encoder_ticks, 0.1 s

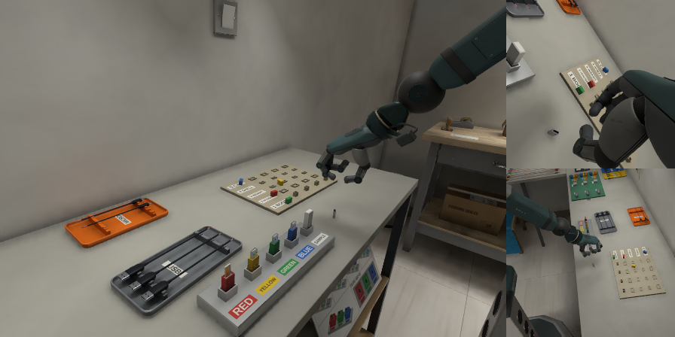R joints 85 11 126 6 -10, 112 -484 87, -10 -3 -99, 23 -97 1, 7, tips 18 31 107, 18 64 108, 6 43 74. Torso joints 517. Base. Camera 697 -264 328, -73 -59 -35, -64 77 5
3015,2171,3477,2114,1933,7,18,31,107,18,64,108,6,43,74,517,0,0,2048

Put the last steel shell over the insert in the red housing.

3013,2209,3488,2065,1934,7,18,31,107,18,64,108,6,43,73,517,0,0,2048
